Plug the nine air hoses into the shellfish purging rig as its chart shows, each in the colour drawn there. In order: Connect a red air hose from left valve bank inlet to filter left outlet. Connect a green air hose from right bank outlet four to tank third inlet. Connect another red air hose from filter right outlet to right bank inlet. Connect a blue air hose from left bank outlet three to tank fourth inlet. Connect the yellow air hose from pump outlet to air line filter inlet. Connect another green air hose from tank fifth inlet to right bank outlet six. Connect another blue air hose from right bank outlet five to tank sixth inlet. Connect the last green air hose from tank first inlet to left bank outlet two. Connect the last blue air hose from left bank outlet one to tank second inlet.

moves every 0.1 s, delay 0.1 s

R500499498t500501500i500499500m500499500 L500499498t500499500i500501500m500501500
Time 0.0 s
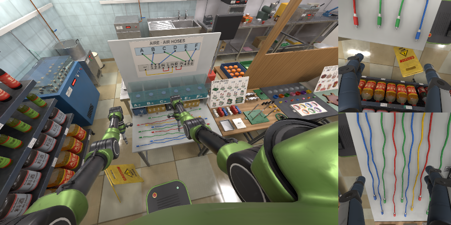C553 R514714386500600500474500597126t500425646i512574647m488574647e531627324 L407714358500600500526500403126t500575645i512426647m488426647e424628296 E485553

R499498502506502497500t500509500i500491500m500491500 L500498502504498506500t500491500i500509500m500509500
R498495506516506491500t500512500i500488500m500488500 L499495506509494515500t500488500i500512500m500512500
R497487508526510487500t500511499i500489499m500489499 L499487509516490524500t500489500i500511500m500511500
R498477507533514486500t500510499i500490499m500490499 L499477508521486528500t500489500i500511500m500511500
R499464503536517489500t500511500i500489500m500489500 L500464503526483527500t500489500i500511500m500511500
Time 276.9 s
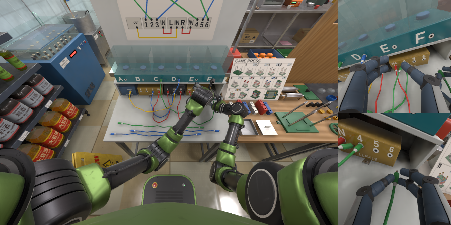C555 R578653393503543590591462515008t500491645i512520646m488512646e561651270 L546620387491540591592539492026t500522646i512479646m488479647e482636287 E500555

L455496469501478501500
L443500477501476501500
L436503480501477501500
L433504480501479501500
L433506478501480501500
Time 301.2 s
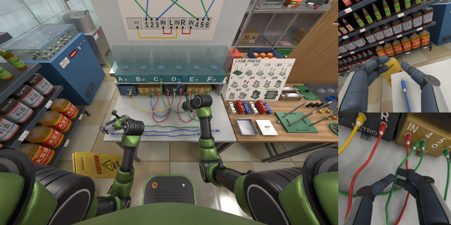C555 R532656384513574566592466520002t500492644i512513647m488508645e549650275 L406641331406534500514538591026t500522646i512479647m488479647e440654240 E500555

hold
hold
hold
R500496494501498500500
R500492489502497500500
R500490484503495499500
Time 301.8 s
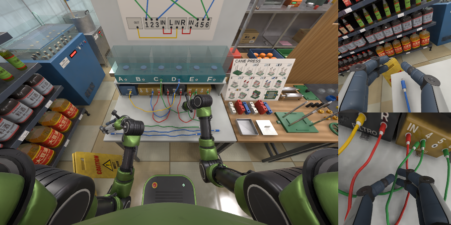C555 R532656383513574566592466520002t500492644i512514647m488508645e549650275 L406641331406534500514538591026t500522646i512479647m488479647e440654240 E500555

R500491481502495499500
R499494478501493500500
R498498475500492500500
R497500474499491500500
R496502474498491500500
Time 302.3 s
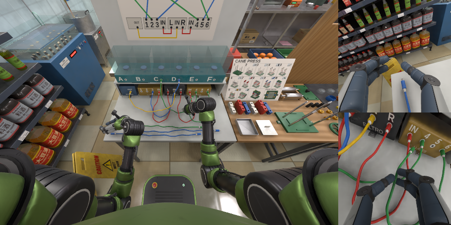C555 R532653376508572569589465527002t500492644i512514647m488508645e550652269 L406641331406534500514538591026t500522646i512479647m488479647e440654240 E500555

R496504476498492500500
R496507478497493500500
R497509484497494500500
R498511488497495500500
R499513493497497500500
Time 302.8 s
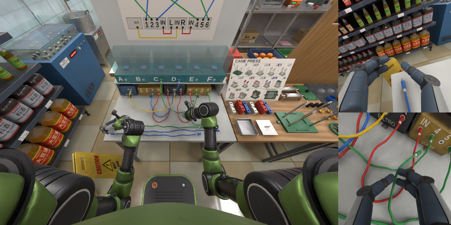C555 R530655366500574567585465539002t500492644i512514647m488508645e551653262 L406641331406534500514538591026t500522646i512479647m488479647e440654240 E500555

R499513495498498500500
hold
R500504498499499500500
hold
hold
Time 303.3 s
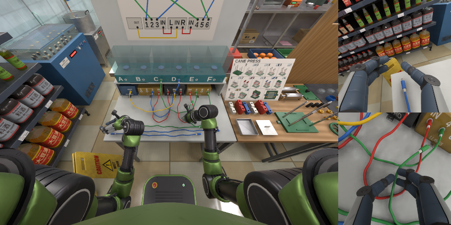C555 R529660364498576565584467543002t500492644i512514647m488508645e551653260 L406641331406534500514538591026t500522646i512479647m488479647e440654240 E500555

hold
hold
hold
R499495498503499500500
R498491498505497500500
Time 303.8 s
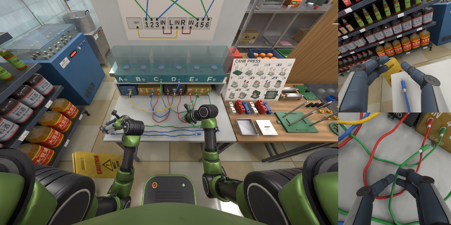C555 R529660364497577564584467543002t500492644i512514647m488508645e551653261 L406641331406534500514538591026t500522646i512479647m488479647e440654240 E500555

R497487498507495501500
R496486499507493501500
R494490502504491501500
R492495504502489500500
R491500506499489500500
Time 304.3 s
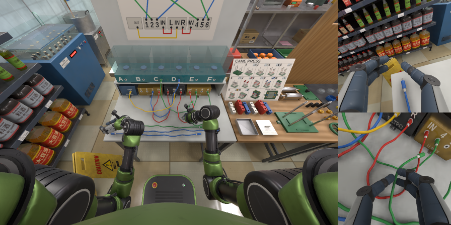C555 R528656364492571570581464546002t500492644i512514647m488508645e552654259 L406641331406534500514538591026t500522646i512479647m488479647e440654240 E500555

R493505504498491500500
R495508503496494499500
R497511501496497499500
R499513500496499498500
R500513500496500499500
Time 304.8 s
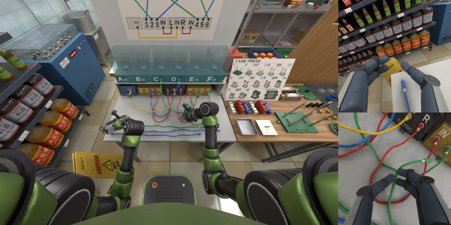C555 R525658366484574566575465557002t500492644i512514647m488508645e551653264 L406641331406534500514538591026t500522646i512479647m488479647e440654240 E500555

R500508500497500499500
hold
hold
hold
hold
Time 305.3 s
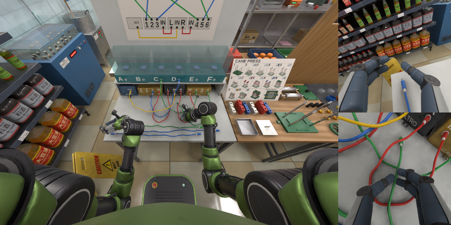C555 R525662366485576563574467558001t500492644i512513647m488508645e551653265 L406641331406534500514538591026t500522646i512479647m488479647e440654240 E500555

hold
R500500499
hold
hold
hold
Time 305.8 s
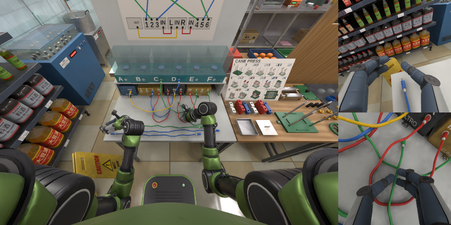C555 R525662366485576563574467558001t500492644i512513647m488508645e551653265 L406641331406534500514538591026t500522646i512479647m488479647e440654240 E500555

R501498498500503500500
R501497497501506500500
R502496497501509500500
R502496496501511500500
R503496497501513500500
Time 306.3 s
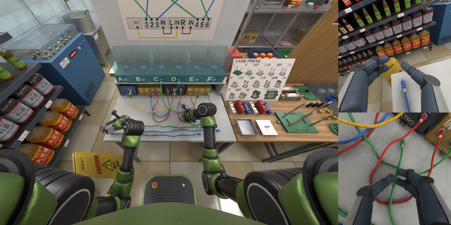C555 R525661366490576564578466553001t500492644i512513647m488508645e551653263 L406641331406534500514538591026t500522646i512479647m488479647e440654240 E500555

R502497497501513501500
R503498498501513500500
R503499499501513500500
R503499500501513500500
R502499501500513500500
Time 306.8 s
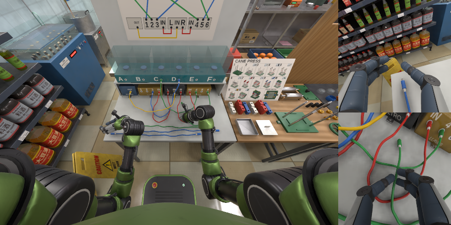C555 R527660365502575566587466537001t500492644i512513647m488508645e551653260 L406641331406534500514538591026t500522646i512479647m488479647e440654240 E500555

R502499501500513500500
R502499501500513500500
R502500500500512500500
R502501500500510500500
R502505500
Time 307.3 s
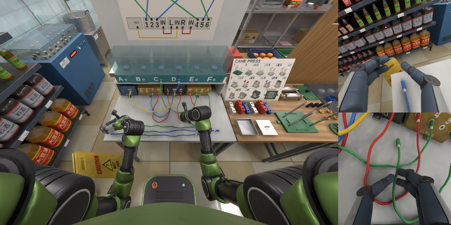C555 R528660366514576564592466520001t500492644i512513647m488508645e550654259 L406641331406534500514538591026t500522646i512479647m488479647e440654240 E500555

R501508500499503500500
hold
hold
hold
R500500499
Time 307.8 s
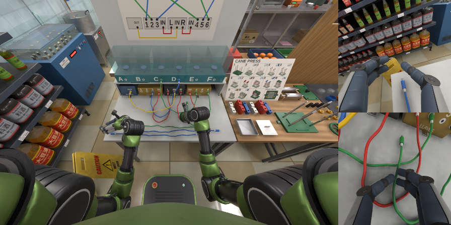C555 R528663366517576563593466517001t500492644i512513647m488508645e550654259 L406641331406534500514538591026t500522646i512479647m488479647e440654240 E500555

hold
hold
hold
R497499499500499500500
R495499499500497500500
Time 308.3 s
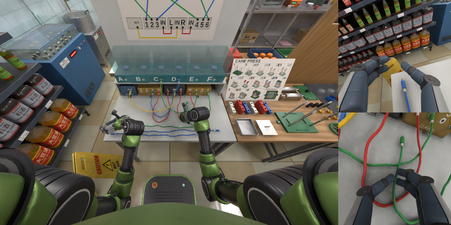C555 R528663366517576563593466517001t500492644i512513647m488508645e550654259 L406641331406534500514538591026t500522646i512479647m488479647e440654240 E500555

R492499499500496500500
R492499499500496500500
hold
hold
hold
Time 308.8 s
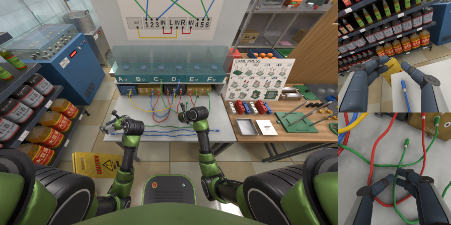C555 R526663366514576563592466521001t500492644i512513647m488508645e550654259 L406641331406534500514538591026t500522646i512479647m488479647e440654240 E500555

hold
hold
hold
Rt500486502i500507500m500513502
R501499500t500481502i500510500m500517502
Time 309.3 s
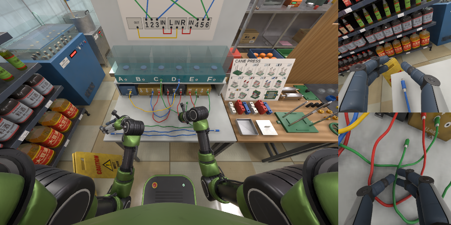C555 R525663366514576563592466521002t500492644i512513647m488508645e550653259 L406641331406534500514538591026t500522646i512479647m488479647e440654240 E500555

Rt500480501m500518502
R502499499t500488501i500504500m500506501
R501500499t500491501m500499500
R501499499i500499500
R501493499
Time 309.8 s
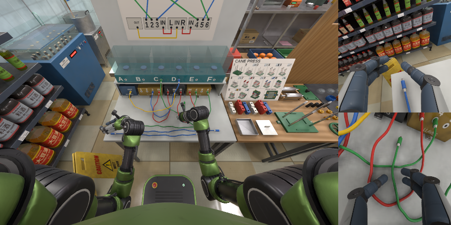C555 R526662366514576564592466521029t500476645i512522647m488523647e550653260 L406641331406534500514538591026t500522646i512479647m488479647e440654240 E500555

R502486499
R502479500t500499501
R503476502502499501500t500505500
R504479506506498501500t500506500
R506485512511498501500
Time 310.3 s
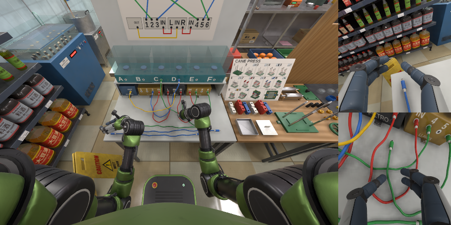C555 R527655367513576564592466521030t500474646i512521647m488522647e549653263 L406641331406534500514538591026t500522646i512479647m488479647e440654240 E500555

R507492517516497502500
R508495522520496503500
R509496524522495503500
R509497525523495503500
R510498525523495502500
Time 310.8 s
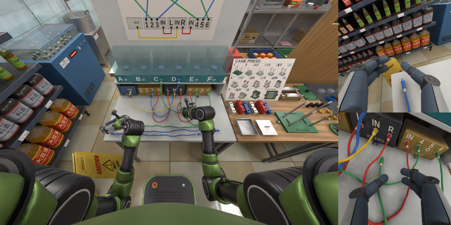C555 R530651377506555583592464517027t500477646i512521647m488522647e551654257 L406641331406534500514538591026t500522646i512479647m488479647e440654240 E500555

R509499525522496502500
R507502529517497502500
R505505533511498502500
R503506533506499501500
R501506527
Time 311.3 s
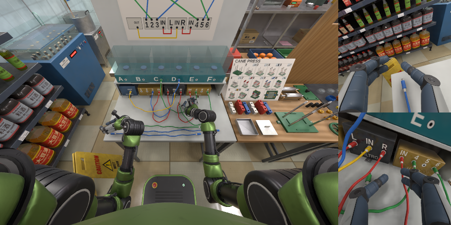C555 R532652389501536593592464513027t500477646i512521647m488522647e552654256 L406641331406534500514538591026t500522646i512479647m488479647e440654240 E500555

R500504516
hold
hold
R500499499
hold
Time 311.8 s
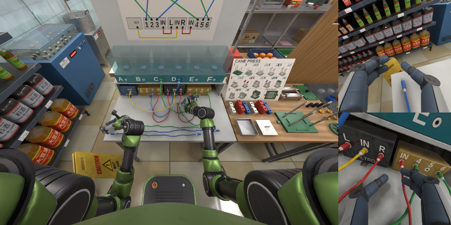C555 R533653394501534594592463513027t500477646i512521647m488522647e552653262 L406641331406534500514538591026t500522646i512479647m488479647e440654240 E500555

hold
hold
hold
hold
hold
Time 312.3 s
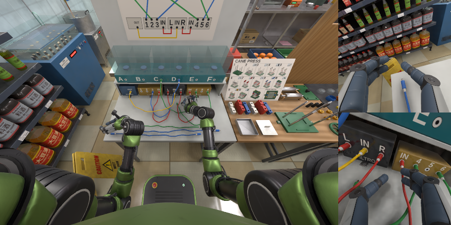C555 R533653394501534594592463513027t500477646i512521647m488522647e552653262 L406641331406534500514538591026t500522646i512479647m488479647e440654240 E500555

R500497491t500502499i500499499m500498499
R500494483t500509497i500493498m500493498
R497493475t500504500i500497500m500496500
R493495472500499500500t500507498i500495499m500494499
R487500473499498499500t500516493i500487495m500487495
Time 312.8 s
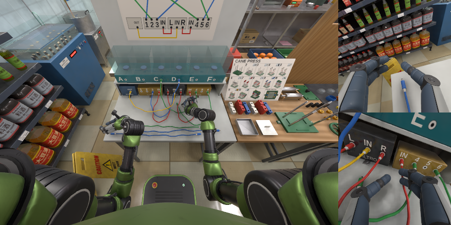C555 R532652389501534594592463513017t500483645i512517646m488517646e552654258 L406641331406534500514538591026t500522646i512479647m488479647e440654240 E500555

R481505476499497499500t500503499i500498499m500497499
R477509480498497499500t500507497i500494498m500493498
R475510482498497499500t500490505i500507503m500507503
R477510484i500506503
R480508486499498499500
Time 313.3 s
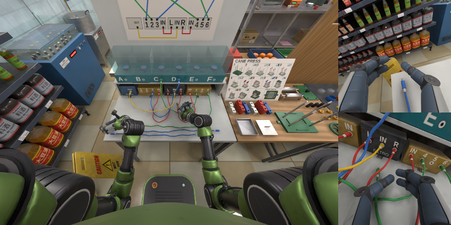C555 R524654380498536593591462517007t500488643i512513645m488512645e552654250 L406641331406534500514538591026t500522646i512479647m488479647e440654240 E500555

R487506491
hold
hold
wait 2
R498504497
R496508496
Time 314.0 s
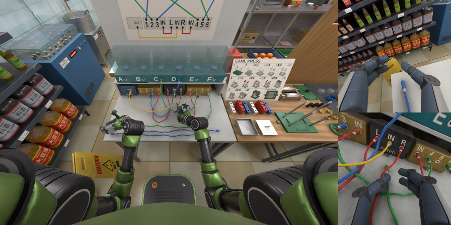C555 R519657377497537593591462519017t500483646i512516647m488516646e552654247 L406641331406534500514538591026t500522646i512479647m488479647e440654240 E500555

R496512496
R497513497
R499513498
R501513499
R506509501t500499500
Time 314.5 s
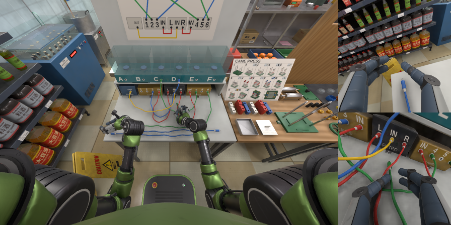C555 R518661376497537593591462518016t500483645i512516647m488516646e553654246 L406641331406534500514538591026t500522646i512479647m488479647e440654240 E500555

R511506503499499500500
R515505506t500497500
R517505507
R518505508t500499501
R517505510
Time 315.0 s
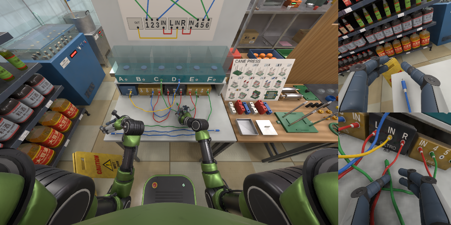C555 R522662378495537593591463519018t500482645i512516647m488516646e553654247 L406641332406534500514538591026t500522646i512479647m488479647e440654240 E500555

R514505513
R511505515
R508505517
R505505518t500501500
R503505519
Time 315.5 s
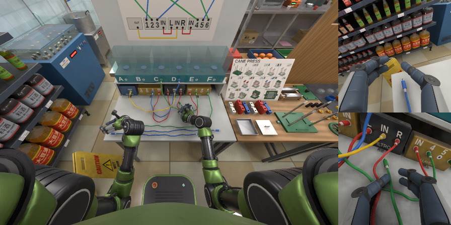C555 R526662383495538592591464520017t500482645i512516647m488516646e552654251 L406641332406534500514538591026t500522646i512479647m488479647e440654241 E500555

R502505520
R502504520t500498501
R502503518
R501504515t500497501
R501507512t500496501
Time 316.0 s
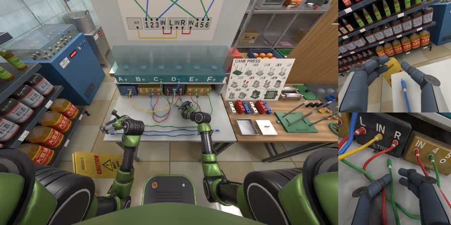C555 R526663390495538592591463520015t500484645i512516647m488516646e552654258 L406641331406534500514538591026t500522646i512479647m488479647e440654240 E500555

R501507509
Rt500496502
Rt500495502
R501506503
Rt500494502
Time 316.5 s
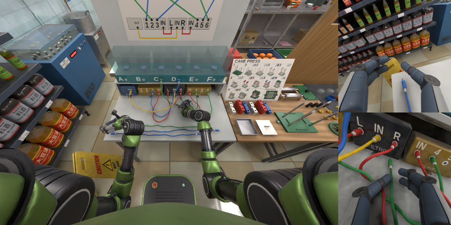C555 R527663393495538592591464520015t500484645i512516647m488516646e551653261 L406641332406534500514538591026t500522646i512479647m488479647e440654241 E500555

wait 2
R501506503498501498500
R501506503495500497500t500493502
R501505503492499496500
R500505502489498495500
R500505502488498495500t500493502
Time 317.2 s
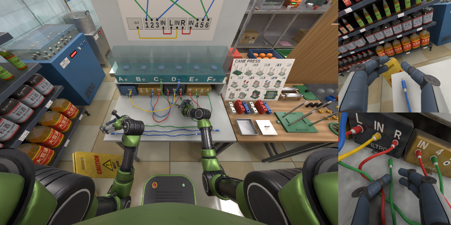C555 R527663393494544590590463524016t500483645i512516647m488516646e551653263 L406641332406534500514538591026t500522646i512479647m488479647e440654241 E500555

R500505501487497494500
R500505500487497495500t500493503
R501505500486497495500
R501505499486497495500
R501506499486497495500
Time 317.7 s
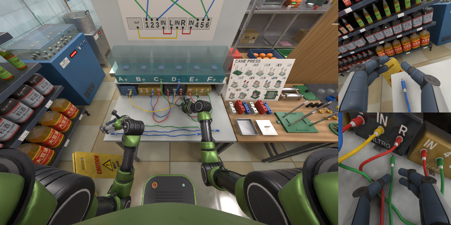C555 R526663393494559580586463534015t500484645i512516647m488516646e551651272 L406641331406534500514538591026t500522646i512479647m488479647e440654240 E500555

R501506498488498495500t500491502
R501506497490498496500
R502507497493499497500t500490502
R502507497t500489503
hold
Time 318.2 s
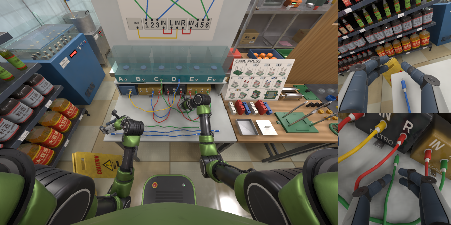C555 R526662393494569572584464541015t500485645i512516647m488516646e550649280 L406641331406534500514538591026t500522646i512479647m488479647e440654240 E500555

Rt500488503
hold
hold
R501507498501500500500t500487503
R501506500504500500500
R500506502508500500500t500487503
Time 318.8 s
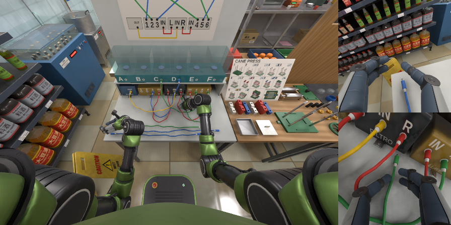C555 R526662393494568573584464541015t500484645i512516647m488516646e550649280 L406641331406534500514538591026t500522646i512479647m488479647e440654240 E500555

R500505504510500501500t500487503
R499505507512501502500t500487503
R499505508513501502500t500488503
R499505509513501503500
R499505509512502505500t500491503
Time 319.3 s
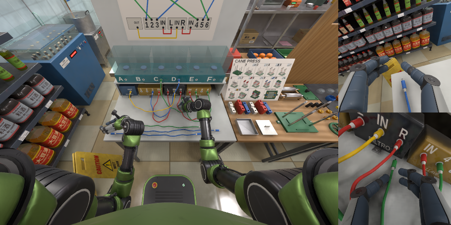C555 R526662396493555583585460534020t500480646i512516647m488516646e550651275 L406641331406534500514538591026t500522646i512479647m488479647e440654240 E500555

R499505511511502506500
R499505511511502506500t500493502
R499505511509502504500t500495501
R499504510507502503500t500496501
R499504510505502501500t500497501
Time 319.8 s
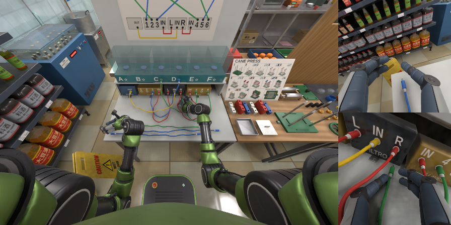C555 R525662400491541591589462525022t500477647i512516647m488516646e551652270 L406641331406534500514538591026t500522646i512479647m488479647e440654240 E500555

R498503510504502501500t500498500
R498503511503502500500t500499500
R498503510503502500500t500500501
R499504509502502499500t500500501
R499505507502502500500
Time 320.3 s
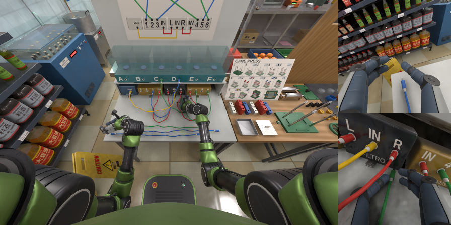C555 R525663405493535593590463521020t500480647i512516647m488516646e551651271 L406641331406534500514538591026t500522646i512479647m488479647e440654240 E500555

R500505504t500499500
Rt500499500
hold
Rt500498500
hold
hold
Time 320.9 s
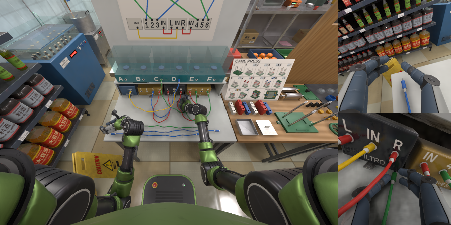C555 R524663406494534594591463519017t500483646i512516647m488516646e550651272 L406641331406534500514538591026t500522646i512479647m488479647e440654240 E500555

hold
R501501501
R501500503
R501501504t500498501
R501503503
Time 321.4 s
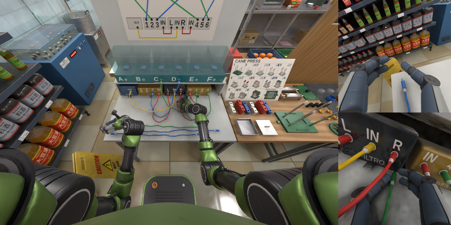C555 R524663407494534594591463519017t500482645i512516647m488516646e550651273 L406641331406534500514538591026t500522646i512479647m488479647e440654240 E500555

R500504501
hold
hold
hold
Rt500499500i500503500m500490499
Rt500510499m500483494
